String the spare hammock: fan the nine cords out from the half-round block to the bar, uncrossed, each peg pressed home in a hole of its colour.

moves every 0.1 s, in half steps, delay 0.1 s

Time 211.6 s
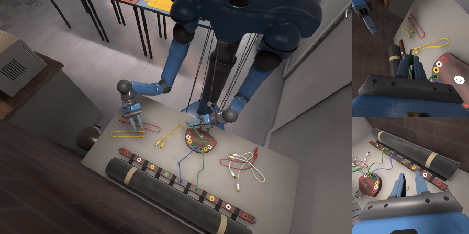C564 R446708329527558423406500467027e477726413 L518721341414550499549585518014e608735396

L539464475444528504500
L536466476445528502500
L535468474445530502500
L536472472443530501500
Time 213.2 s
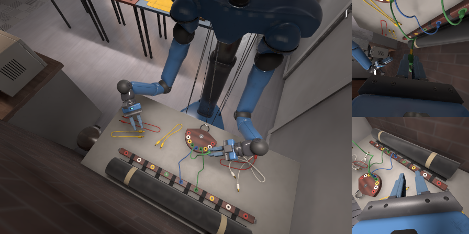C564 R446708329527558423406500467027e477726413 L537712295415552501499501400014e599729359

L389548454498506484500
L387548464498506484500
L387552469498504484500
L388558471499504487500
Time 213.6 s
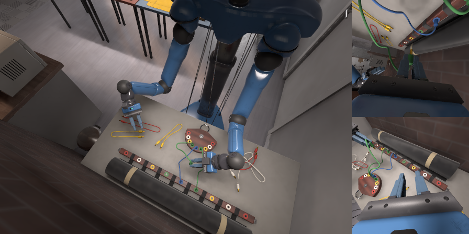C564 R446708329527558423406500467027e477726413 L513723284422563506493501400014e588723348

L392564473498504488500
L398570474498502488500
L410578476498502490500
L427584482
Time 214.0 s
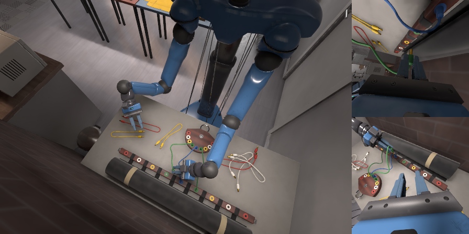C564 R446708329527558423406500467027e477726413 L490738278428569508489501401014e575714341

L455582489499498497500
L480574496
L494554499
L501534503
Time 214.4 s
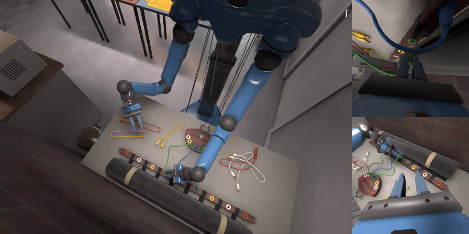C564 R446708329527558423406500467027e477726413 L482754276430571508489501401014e568708337

L501516503
L502508501
hold
L500500500
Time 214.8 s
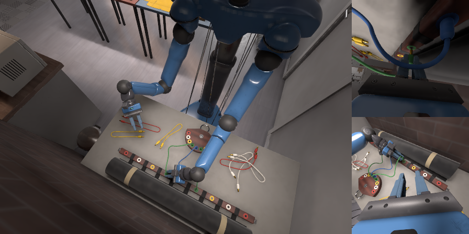C564 R446708329527558423406500467027e477726413 L482758276430571508490500401014e568708337

hold
hold
hold
hold
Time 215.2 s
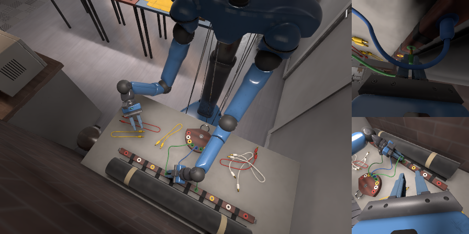C564 R446708329527558423406500467027e477726413 L482758276430571508490500401014e568707337

L499498502
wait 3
L500504500
L499508502500502500500
L499508502
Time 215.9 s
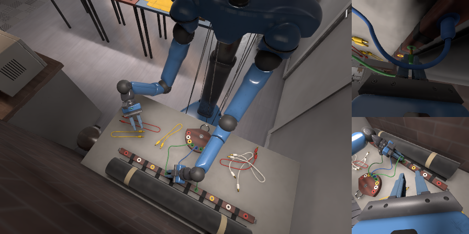C564 R446708329527558423406500467027e477726413 L482758276430571508490501401014e568707337

L500508500
L501508498
L500508500
L502504501
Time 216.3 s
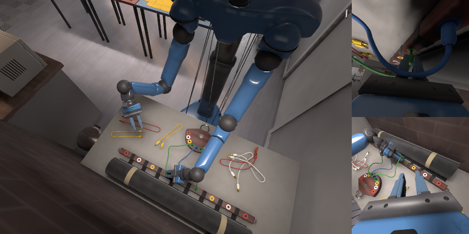C564 R446708329527558423406500467027e477726413 L482760276430571508489501401014e567707337

L502504501498500499500
hold
hold
L502514501500490500500
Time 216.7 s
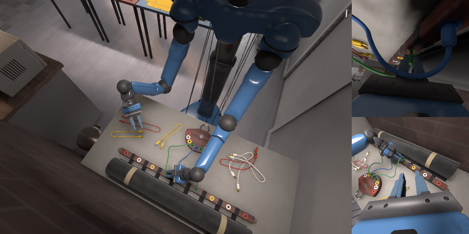C564 R446708330527558423406500467027e477726413 L482760276429570508489500401014e568707337

L501524503501484498500
L499530502499502497500
L500528500500524496500
L503532499
